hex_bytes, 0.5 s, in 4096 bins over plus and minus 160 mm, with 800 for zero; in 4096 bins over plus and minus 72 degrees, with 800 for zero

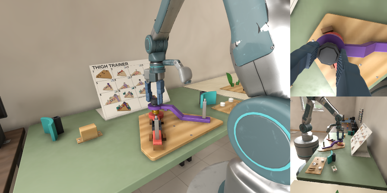R 47 227 652, 0 100 0, 81 0 -58, 41. Base. Camera 321, -2 29 96, 100 7 0

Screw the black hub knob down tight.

71977D8037FF7F3EA3A59800800800
